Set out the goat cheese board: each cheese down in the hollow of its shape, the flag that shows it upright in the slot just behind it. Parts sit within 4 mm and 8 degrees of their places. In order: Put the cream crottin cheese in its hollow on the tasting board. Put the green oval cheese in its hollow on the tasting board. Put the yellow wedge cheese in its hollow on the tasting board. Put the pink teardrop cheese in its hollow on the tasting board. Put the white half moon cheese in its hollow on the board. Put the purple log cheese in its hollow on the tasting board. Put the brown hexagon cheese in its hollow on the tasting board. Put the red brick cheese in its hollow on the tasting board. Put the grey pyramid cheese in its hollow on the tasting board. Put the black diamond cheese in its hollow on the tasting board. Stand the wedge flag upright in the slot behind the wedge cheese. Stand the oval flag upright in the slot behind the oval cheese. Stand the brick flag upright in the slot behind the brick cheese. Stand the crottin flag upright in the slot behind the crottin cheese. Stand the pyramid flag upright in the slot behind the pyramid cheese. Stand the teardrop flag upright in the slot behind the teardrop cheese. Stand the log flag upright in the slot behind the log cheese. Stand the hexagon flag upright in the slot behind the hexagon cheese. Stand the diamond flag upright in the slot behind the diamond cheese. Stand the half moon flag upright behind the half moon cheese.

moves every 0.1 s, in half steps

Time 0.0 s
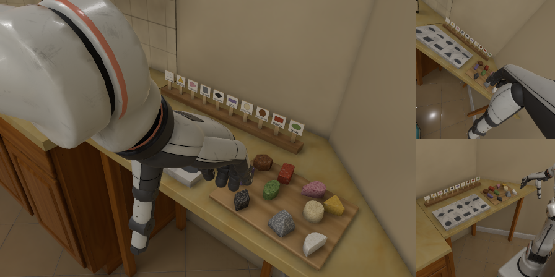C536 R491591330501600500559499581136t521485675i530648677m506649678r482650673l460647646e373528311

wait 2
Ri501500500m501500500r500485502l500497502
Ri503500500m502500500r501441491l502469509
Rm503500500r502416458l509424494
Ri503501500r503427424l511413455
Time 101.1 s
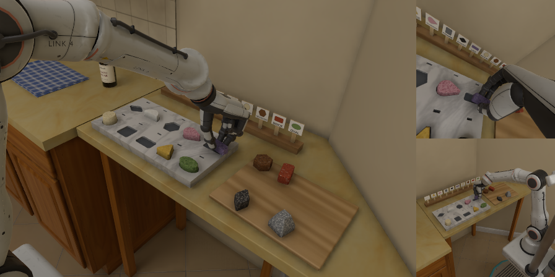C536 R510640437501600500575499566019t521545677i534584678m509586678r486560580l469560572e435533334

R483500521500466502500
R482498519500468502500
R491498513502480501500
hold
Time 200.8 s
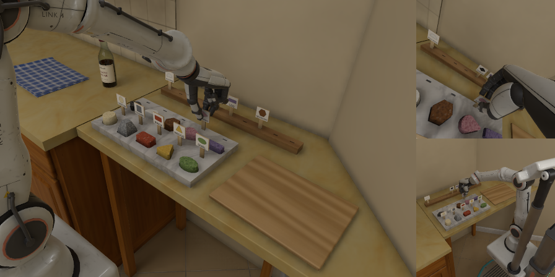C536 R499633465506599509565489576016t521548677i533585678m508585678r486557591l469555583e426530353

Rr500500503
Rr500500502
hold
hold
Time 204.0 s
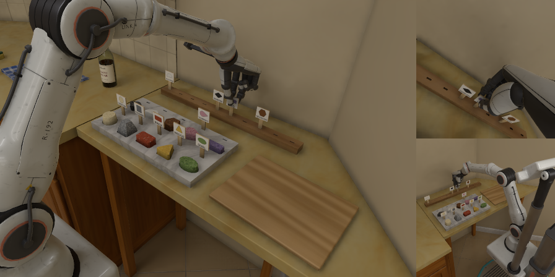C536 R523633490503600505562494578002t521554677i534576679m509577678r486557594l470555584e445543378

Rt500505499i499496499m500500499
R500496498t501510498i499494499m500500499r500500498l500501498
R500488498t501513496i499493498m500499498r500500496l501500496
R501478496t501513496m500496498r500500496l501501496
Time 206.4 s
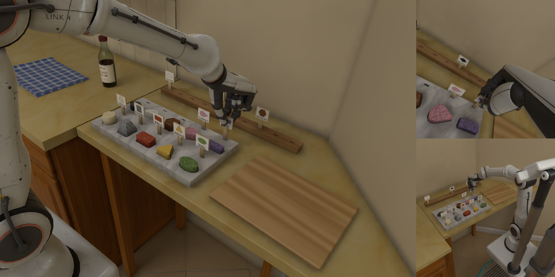C536 R516630452505600508568491573000t521556677i534575679m509578677r486560580l469559572e428530351

R500508498
R500508498
R500510498t501509497i499495498
R500508498t501503499i500498499m500499499
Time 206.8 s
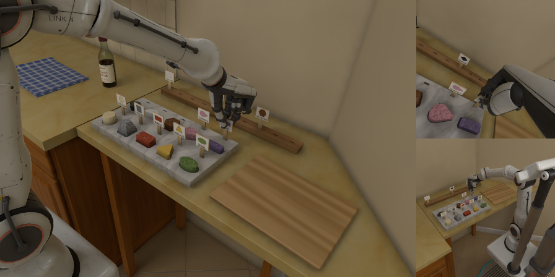C536 R516632452505600508568491573000t521555677i534575679m509578677r486560580l469559572e429530351

R500504498t500499500i500501500m500501500
Rt500499500
Rt500498500i499502500m500502500
Rt500498500i500502500m500503500
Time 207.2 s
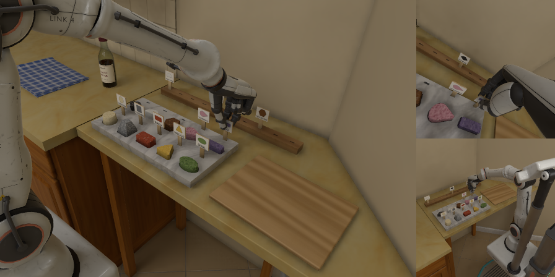C536 R516633452505600508568491573004t521553677i534577679m509580677r486560580l469559572e429530352

Rt500495500i500506500m500505500r500499501l500499501
Rt500494500i500509500m500506501r500500505l501498505
Ri500507499m500503500r500498505l500498504
Rt501498499r500498510l501498508
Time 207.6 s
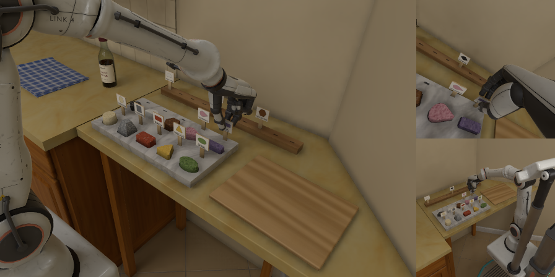C536 R516633452505600508568491573016t521547677i534585678m509585678r486559584l469557576e429530352

Rt501500500l500499505
Rr500499506l500500504
Rr500500503l501500502
Rr500500503l501500502
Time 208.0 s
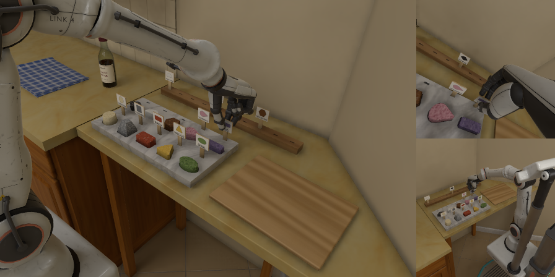C536 R516632452505600508568491573016t521548677i534586678m509585678r486557592l469556582e429530352

Rl501500502
Rl500499502
hold
hold
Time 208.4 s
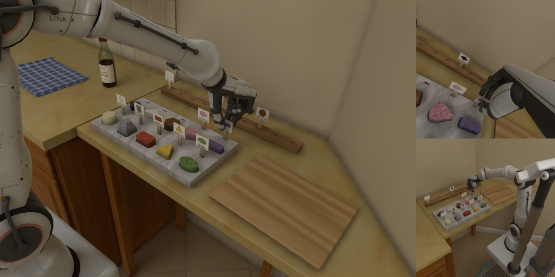C536 R516632452505600508568491573016t521548677i534586678m509585678r486557594l469555584e429530352

hold
hold
R500478498
R500452498
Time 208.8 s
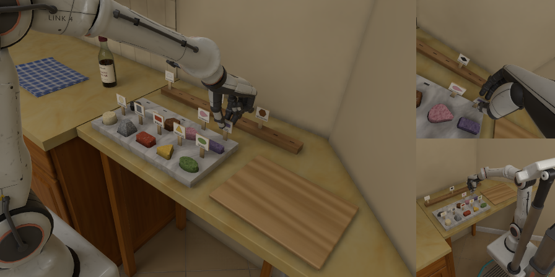C536 R516630452505600508568491573016t521548677i534586678m509585678r486557594l469555584e428530351

R502422500
R510410506498498500500
R541432524498496500500
R576464545498494500500
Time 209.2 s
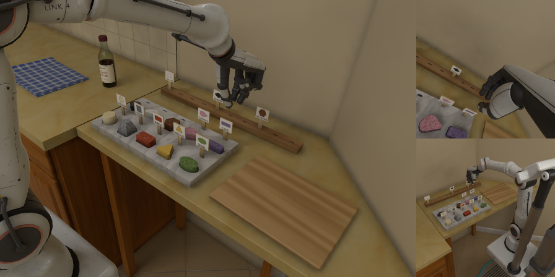C536 R522614455505600507567491574016t521548677i534586678m509585678r486557594l469555584e428530351

R593494557497494503500
R594504558498494500500
R586522552500494500500
R576538545502494500500
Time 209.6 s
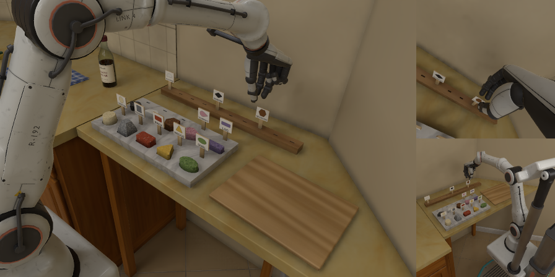C536 R542617468503600504563495578016t521548677i534586678m509585678r486557594l469555584e446538366

R549548529501496498500
R521544511501498498500
R505524503
hold
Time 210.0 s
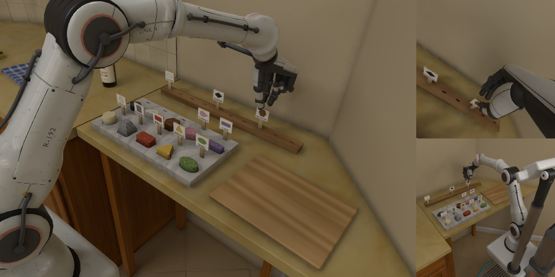C536 R547624471503600504562495579016t521548677i534586678m509585678r486557594l469555584e453543371

R500500498
R500500498
hold
hold
R500512498
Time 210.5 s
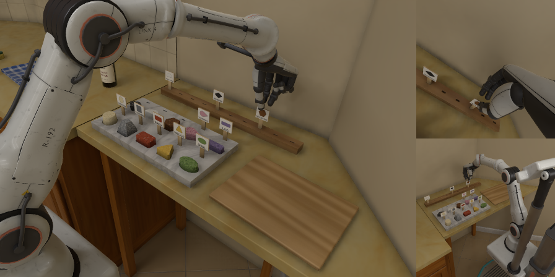C536 R547624471503600505562494578016t521548677i534586678m509585678r486557594l469555584e453543371

R500528498
R500534500
R500530500t500504499i500498500m500498500
R498520500t500506499i500496500m500496500
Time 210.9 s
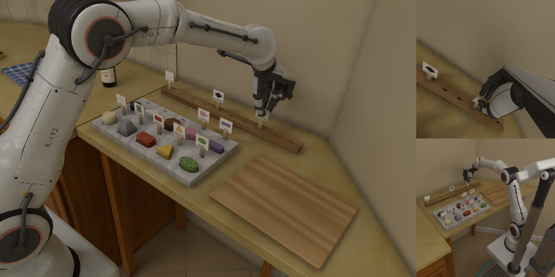C536 R547631471503600505562494578015t521548677i534585678m509584678r486557594l469555584e454544372

R498512499t500506500
Ri500496500m500496500
R500500498t500503500i500496500m500496500
Rt500504500i500496500m500496500
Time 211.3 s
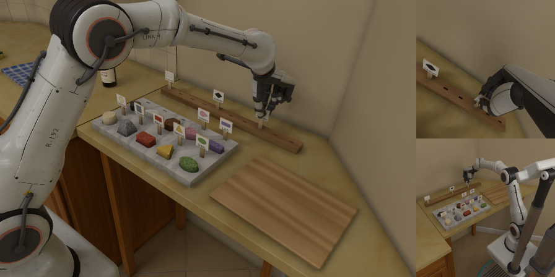C536 R547633471503600505562494578004t522554677i534580678m509579678r486557594l469555584e454544372

Rt500505500i500496500m500495500
Rt500499500i500496500m500501500
Rt500502499i499500500m500499500
Rt500506497i499499499m500498498r500500498l501500499
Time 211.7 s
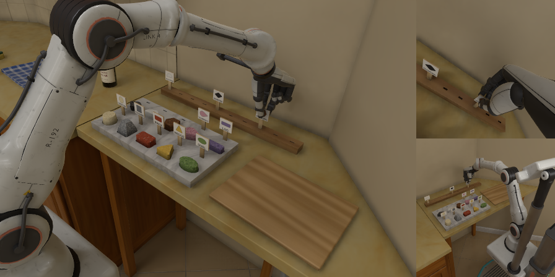C536 R547633471504600505562494578002t522554677i534577678m509578678r486557594l469555584e454544372

R500490498t501511497i499498499m500495498r500500496l501501496
R498478499t501511497i499496499r500500496
R496464499i499495498r500500496l501501496
R489460499m499495498r500500496l501501497
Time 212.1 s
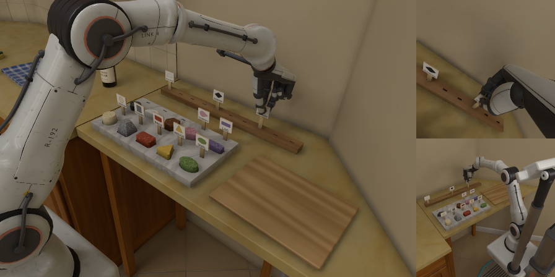C536 R547629471504600505562494578000t522557676i533578678m509578678r486557590l470556580e453544372

R461460502r500500496l501501497
R430466508r500501496l500501497
R410478511501500498500r500501496l500501497
R404490510
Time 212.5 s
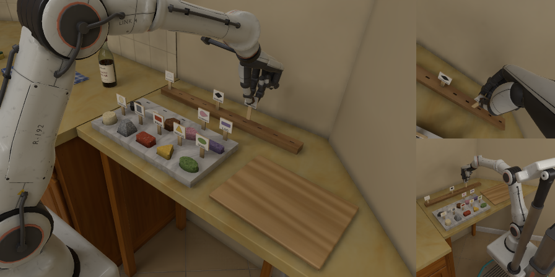C536 R534622473504600506562493578000t522557676i533578678m509577678r486558585l470558576e444538368

R401498509r499501496l500501497
R400498511
R402498511
R402498511500498500500r500502498l500501499
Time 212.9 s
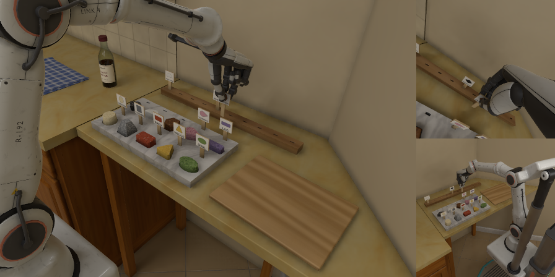C536 R512622475505600506562492578000t522557676i533578678m509577678r486559581l469559573e433533362

R403498508
R401500509500500502500
R405506510500500502500
R415512507
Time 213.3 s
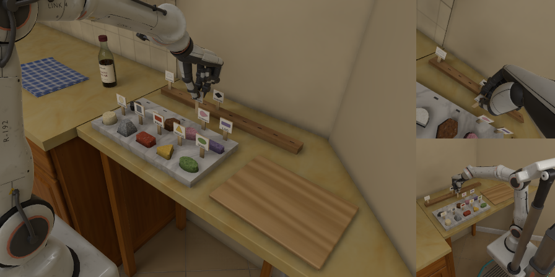C536 R491622478506600507562491578000t522557676i533578678m509577678r486560580l469560573e425531357

R439522505
R468526502500500502500
R489518499
hold
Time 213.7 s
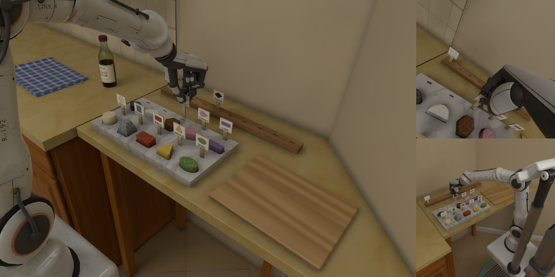C536 R482627479505600507562491578000t522557676i533578678m509577678r486560580l469560573e424530357

hold
hold
R500498498
R497502497501498498500
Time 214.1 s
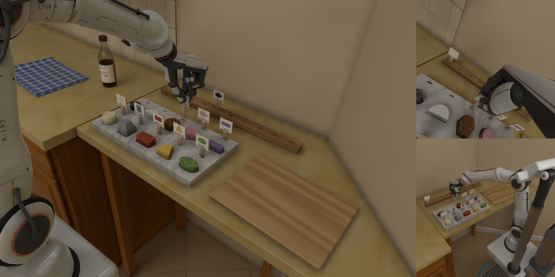C536 R482627479505600507562491578000t522557676i533578678m509577678r486560580l469560573e424530357

R495506495501494496500
R497508495499496496500
R499510496
R501512498
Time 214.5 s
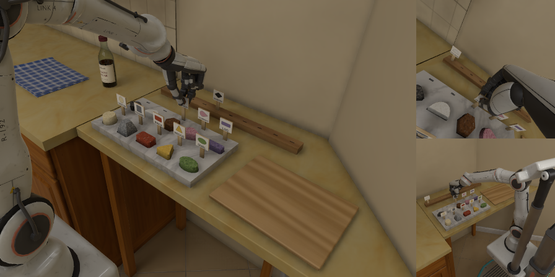C536 R481629479507599507560490580000t522557676i533578678m509577678r486560580l469560573e424530357

R501510498
R501508498
R500508498t500507498i499497499m500496498
R500506498t500503499i500499499m500499499
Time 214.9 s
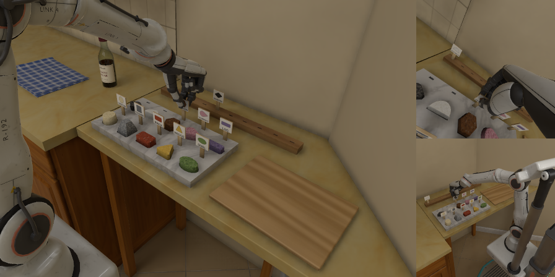C536 R481632479507599507560490580000t522557677i533578678m509577678r486560580l469560573e424530358

R500504498t500499500i500501500m500501500
Rt500499500i500501500
Rt500498500i500502500m500502500
Rt500498500i500502500m500502500
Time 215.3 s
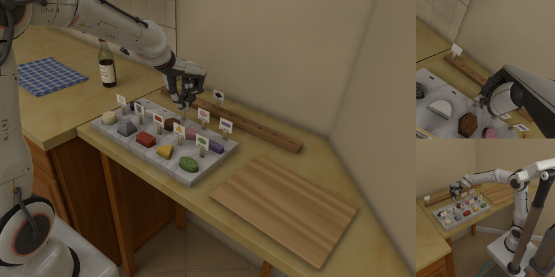C536 R481633479507599507560490580003t521555677i533580678m509579678r486560580l469560573e424531358

Rt500494500i500505500m500505500r500499501l500499501
Rt500494500i500505500m500505500r500499502l501497504
Rt500495500i500503500r500498509l501496506
Rm500502500r500500507l500499506
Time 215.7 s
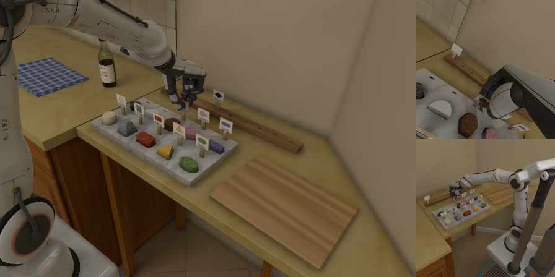C536 R481633479507599507560490580014t521549677i533585678m509584678r486559583l469557576e424531358

Rr500499505l500499504
R501496498r500500503l501500502
R501482498r500500503l501500502
R501466498r500500503l501500502
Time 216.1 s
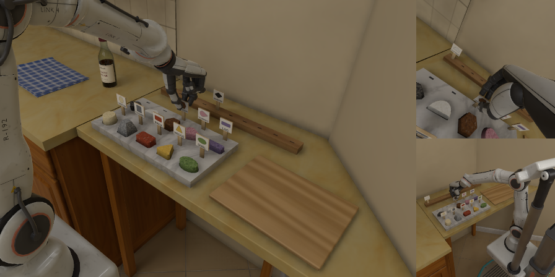C536 R481631479507600507560490580015t521548677i533585678m509585678r486558590l470556580e424530358

R509444504r499500503l500500502
R522432513l500500503
R546448527499500502500r500499502l500500502
R569472542499502502500
